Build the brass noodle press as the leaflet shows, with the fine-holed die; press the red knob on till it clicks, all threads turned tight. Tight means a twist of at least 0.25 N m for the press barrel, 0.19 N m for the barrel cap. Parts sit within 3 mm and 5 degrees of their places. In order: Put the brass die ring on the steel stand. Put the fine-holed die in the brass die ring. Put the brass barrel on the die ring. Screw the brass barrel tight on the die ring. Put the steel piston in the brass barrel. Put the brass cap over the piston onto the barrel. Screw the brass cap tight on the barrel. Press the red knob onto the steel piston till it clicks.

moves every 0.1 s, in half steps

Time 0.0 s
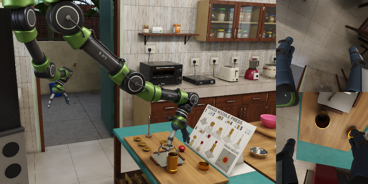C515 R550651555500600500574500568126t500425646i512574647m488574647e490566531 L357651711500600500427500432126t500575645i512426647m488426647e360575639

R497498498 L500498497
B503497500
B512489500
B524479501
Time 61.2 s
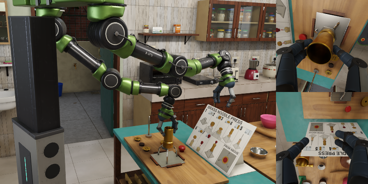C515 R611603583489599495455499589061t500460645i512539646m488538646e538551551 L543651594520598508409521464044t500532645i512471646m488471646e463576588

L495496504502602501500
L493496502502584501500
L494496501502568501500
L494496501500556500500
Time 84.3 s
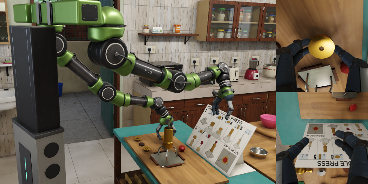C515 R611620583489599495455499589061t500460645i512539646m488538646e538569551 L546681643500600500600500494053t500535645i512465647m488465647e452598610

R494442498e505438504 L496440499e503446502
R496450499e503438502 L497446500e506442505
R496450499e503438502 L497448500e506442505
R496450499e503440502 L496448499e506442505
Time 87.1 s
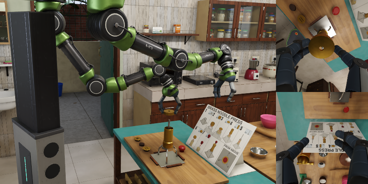C515 R611596583489599495455499589061t500460645i512539646m488538646e538543551 L543622598501600501595500468053t500535645i512465647m488465647e443585590

L493502455497510500500
R496498499 L496506479
L496504492
hold
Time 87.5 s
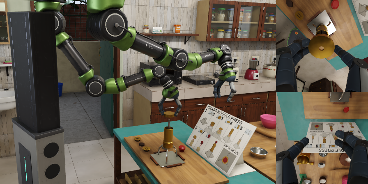C515 R611596583489599495455499589061t500460645i512539646m488538646e538543551 L543623593500600500594500465053t500535645i512465647m488465647e442586589

hold
hold
L498510499
L498524499
L498538499
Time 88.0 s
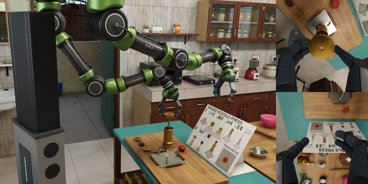C515 R611596583489599495455499589061t500460645i512539646m488538646e538543551 L543625593500600500594500465053t500535645i512465647m488465647e442586589

L497544500
L497548500
L497548500
L497546500
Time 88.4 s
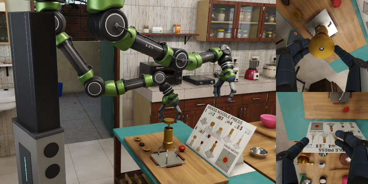C515 R611596583489599495455499589061t500460645i512539646m488538646e538543551 L544633593500600500594500465053t500535645i512465647m488465647e441587588

L497542500
L497534500
L497524500
L496514499
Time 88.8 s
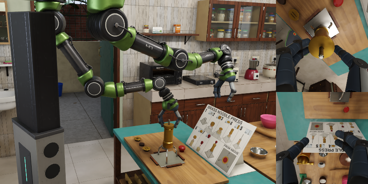C515 R611596583489599495455499589061t500460645i512539646m488538646e538543551 L544640593500600500594500465053t500535645i512465647m488465647e441587588

hold
hold
hold
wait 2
L497498500500502500500
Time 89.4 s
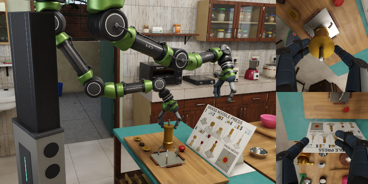C515 R611596583489599495455499589061t500460645i512539646m488538646e538543551 L544641593500600500594500465053t500535645i512465647m488465647e440587588

L497500500500508500500
L497500500501520498500
L496500499501542498500
L496502499500566500500
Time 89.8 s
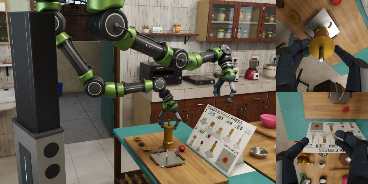C515 R611596583489599495455499589061t500460645i512539646m488538646e538543551 L544642593500600500589500455053t500535645i512465647m488465647e441586589

L496500499500588500500
L494500501500600500500
L496500499500608500500
L496500499500610500500
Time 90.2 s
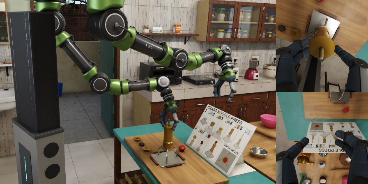C515 R611596583489599495455499589061t500460645i512539646m488538646e538543551 L543642593500600501552501415053t500535645i512466647m488465647e448581592

L496500499498612499500
L494500501497610500500
L493500500499602502500
L493498500499586502500
